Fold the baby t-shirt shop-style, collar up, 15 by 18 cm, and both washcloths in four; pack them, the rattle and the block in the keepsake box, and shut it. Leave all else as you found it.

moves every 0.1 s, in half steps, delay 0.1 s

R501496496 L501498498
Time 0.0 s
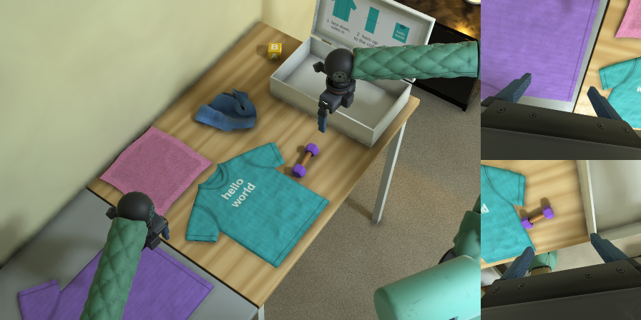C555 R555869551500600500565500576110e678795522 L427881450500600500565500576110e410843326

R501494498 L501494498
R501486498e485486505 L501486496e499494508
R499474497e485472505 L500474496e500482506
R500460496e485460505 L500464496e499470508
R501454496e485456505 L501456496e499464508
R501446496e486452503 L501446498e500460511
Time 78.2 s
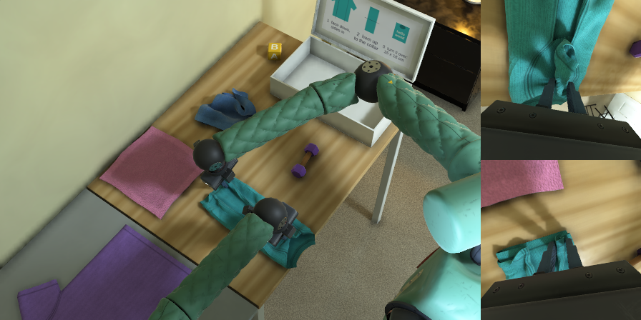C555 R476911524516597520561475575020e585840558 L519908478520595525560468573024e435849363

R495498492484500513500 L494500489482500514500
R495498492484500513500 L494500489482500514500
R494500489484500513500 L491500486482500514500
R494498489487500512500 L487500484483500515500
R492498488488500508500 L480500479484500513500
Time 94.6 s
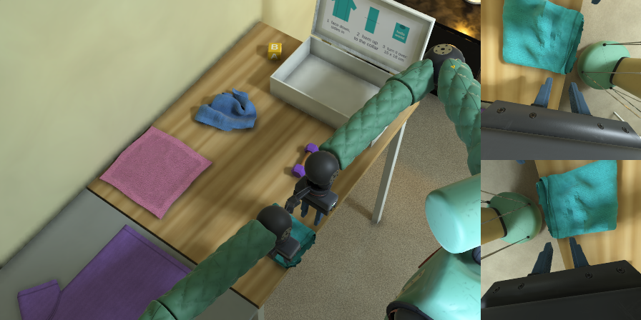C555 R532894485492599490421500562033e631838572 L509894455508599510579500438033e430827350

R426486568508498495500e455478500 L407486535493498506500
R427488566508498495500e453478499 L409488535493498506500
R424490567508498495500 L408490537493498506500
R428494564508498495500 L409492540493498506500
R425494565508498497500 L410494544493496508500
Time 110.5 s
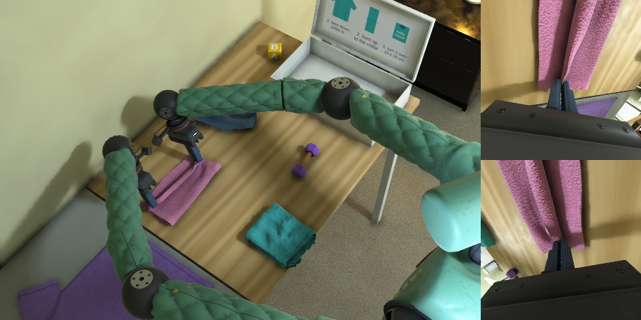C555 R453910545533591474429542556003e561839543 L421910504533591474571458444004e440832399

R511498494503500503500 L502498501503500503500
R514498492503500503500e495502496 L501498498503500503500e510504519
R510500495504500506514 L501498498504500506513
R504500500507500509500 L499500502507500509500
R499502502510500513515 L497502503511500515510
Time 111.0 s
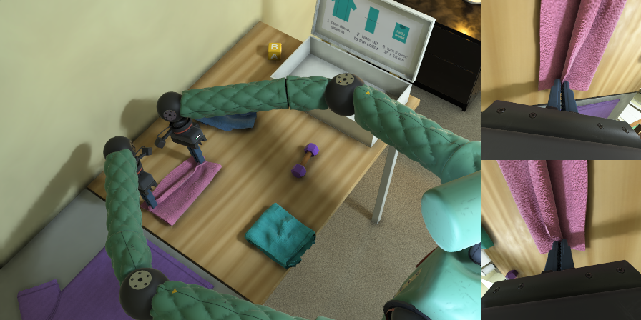C555 R455910544529593477427537558003e565838547 L421910504529593477573463442017e439831396

R497502503513500516500 L496500505513500516500
R493500506514500518506 L496498505514500518506
R493498506514500520500 L494500504514500518500
R493498506514500520505 L495500507514500518505
R493500508514500518500 L493500508514500518500e500500500
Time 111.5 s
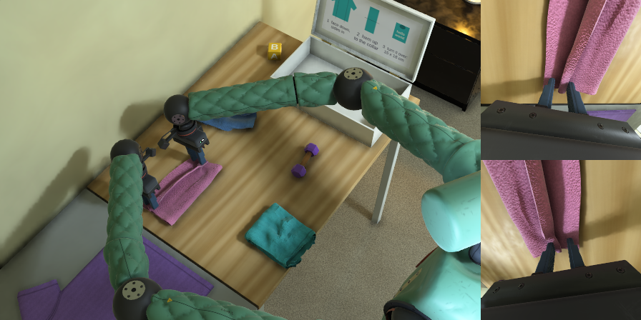C555 R453911545515598488423519561030e572837552 L419911506515598488577481439030e436829389

R487500510513500516500 L490498509513500516500
R483500515510500513500 L487496512510500513500
R481500516508500512500 L484498513509500510500
R479500515507500509500 L482498512507500509500
R480500518506500507500 L484498513506500507500
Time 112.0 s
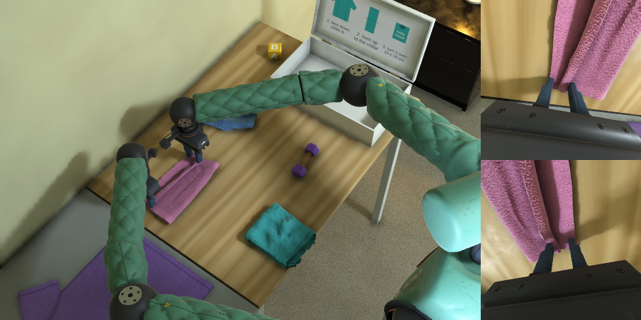C555 R449912549503600498422503562030e573837553 L415912509503600498578497438030e436828387

R480500518 L484498513
R481500516501500503500e466504476 L484498513
R481500516 L487498512
R483490515 L489486511
R489474511 L493470508
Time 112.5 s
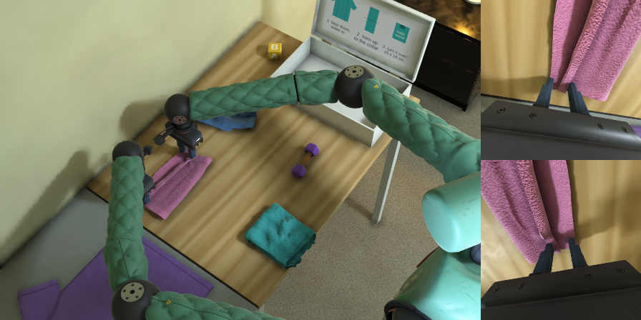C555 R443912553500600500421501562030e569836550 L411912512501600500578500438030e437828390

R493456506 L494454504e507484522
R497444501 L500446500
R503450499 L503448499
R504462500 L503462499
R503480499 L503480499
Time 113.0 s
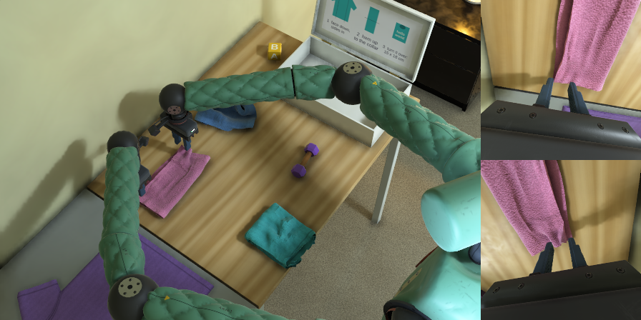C555 R442901554500600500421500562029e569831551 L410901513500600501578500438029e436822390

hold
hold
R503496499
hold
hold
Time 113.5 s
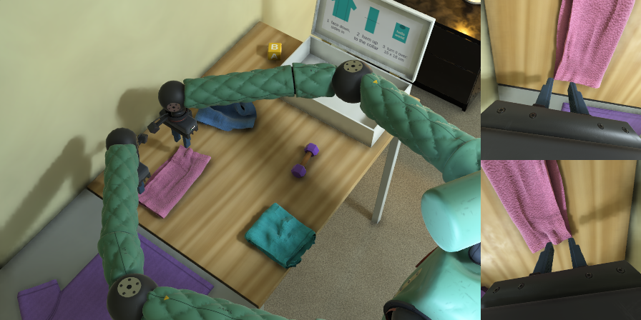C555 R441900554500600500421500562029e569831551 L410900513501600500578500438029e436822389

hold
R504496500
L504496501
hold
R503496499
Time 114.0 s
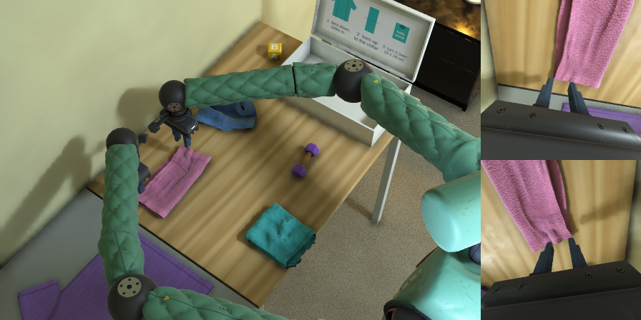C555 R442900554500600500421500562029e569831551 L410899513501600500578500438029e436822390

hold
R504494500 L503496499499498502500
R510492506500504500500 L506492500499494502500
R518488515500512500503 L515488506500490500500
R531482529500522500500e509496505 L525484512500480500500
R543474543500530500504 L533482519500472500503
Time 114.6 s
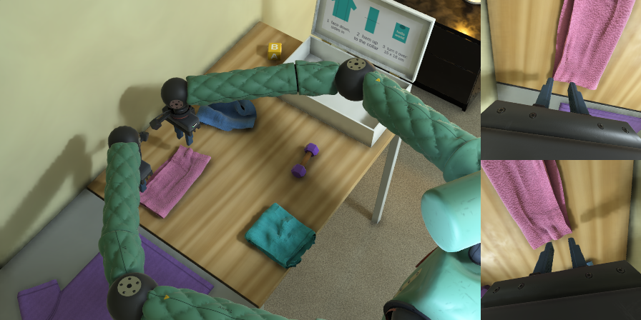C555 R445898557500600500427500568032e572829553 L412898515500600500583500444029e436821391

R553470551500534500500 L538480523500466500500
R556470550500536500500 L541482527500466500504
R556472550500538500500 L541486527500466500500e517504545
R558470550500538500504 L542488529500464500500e519502546
R558472549500536500500 L540490530500464500500
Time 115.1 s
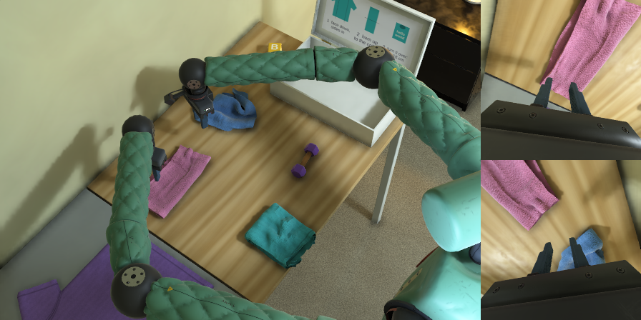C555 R459891571500600500453500588037e586827561 L422895522500600500596500473033e438819396

R556472548500536500500e531496514 L540494530500464500500
R557474546500538500500e531492514 L539496532500466500500
R556474543500538500500 L537496532500466500503
R553478540500536500500 L535496531500464500500
R544478535500534500503 L530496529500464500500
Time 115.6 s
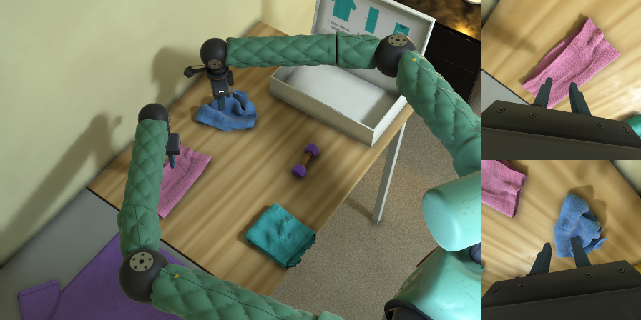C555 R473885583500600500485500599037e600824567 L432894531500600500600500505034e441820404

R538482528500532500500 L525500525502464501500
R532484521500530500500 L520502521502464501500e521512538
R531486519501530498500 L518502520501462498500e523514539
R533484519501530498500 L520500521501462498500e524512544
R535486520500530500500 L522506521500462500500
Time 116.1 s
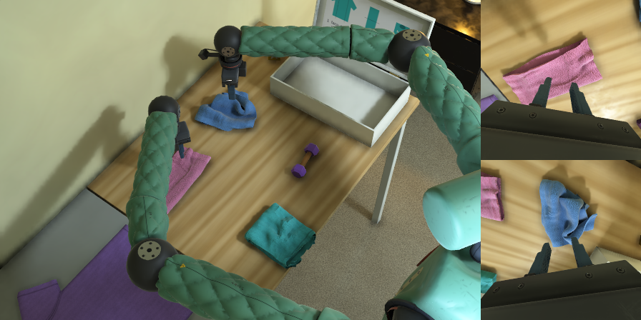C555 R483882591500600500514500599040e609822570 L438895538501600500592499539036e445821411

R533486519500530500500 L520506521499464502500
R533486519500530500500 L524508522500464500500
R532486517500532500500e510496502 L522510521500462500500
R532486517500530500500e510496502 L520510521502464501500
R533484519500530500500 L522510521502464501500
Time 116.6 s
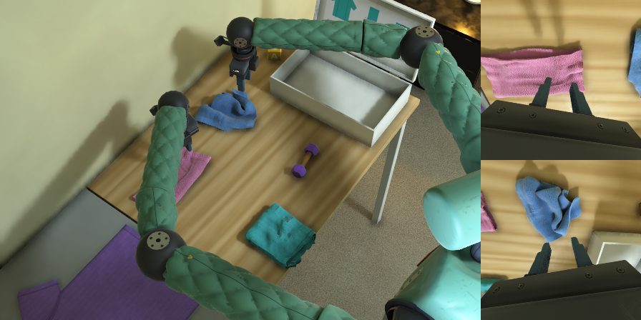C555 R491879596500600500541500591040e617821572 L443898544500600500574500567036e449823418

R532486517500528500500 L522512521500464500500
R530488516500528500500 L520512521500468500500
R523490511500522500500 L515508517500476500500
R516492504500514500500 L510502508502484501500
L506498502e518510526
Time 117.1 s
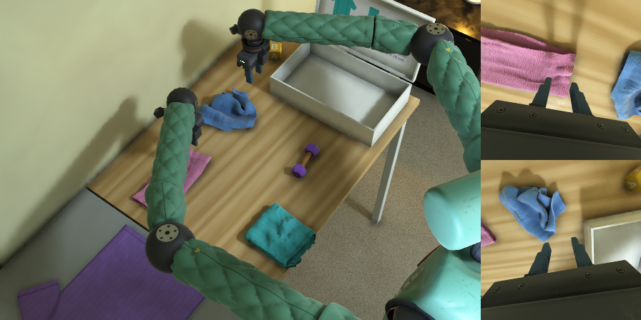C555 R498877600500600500560500580040e623820573 L448901549500600500554500584036e452826423

R503494499 L501496498500498500500e517504522
hold
hold
hold
hold
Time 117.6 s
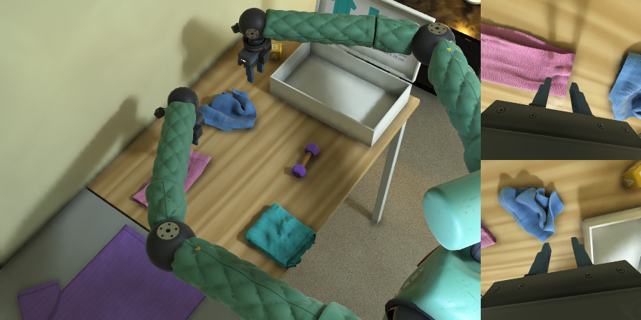C555 R499877601500600500560500580040e623820573 L448901550500600500554500584036e452824423

R500496496 L500498496
R498496495 L498498495
R498496495
hold
hold
L501510496
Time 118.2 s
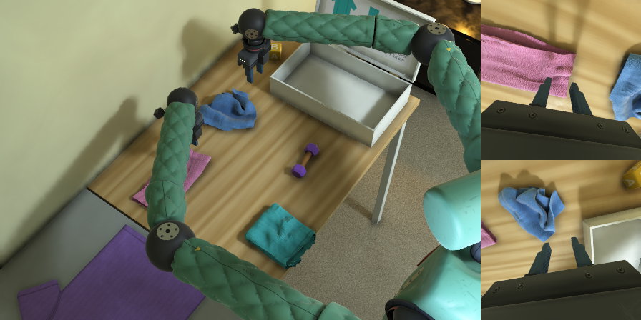C555 R498877600500600500560500580040e623820573 L447902549500600500554500584036e452825423

L501524496
L500536496
L499536497
L501534496
L501526496
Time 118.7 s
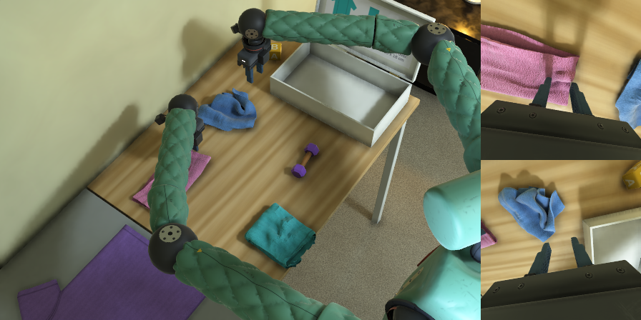C555 R498877600500600500560500580040e623820573 L447911549500600500554500584036e453830424

L500516496
L500510496502500501497
hold
L500504496500500500494
L498504495
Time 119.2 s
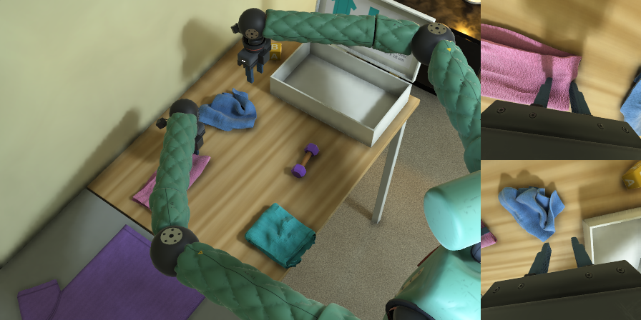C555 R498877600500600500560500580040e623820573 L447913549500600500554500584029e454832424

L497504492500500500492
L495504490
L495504490501500498493
L494504487
L496504488500500500492
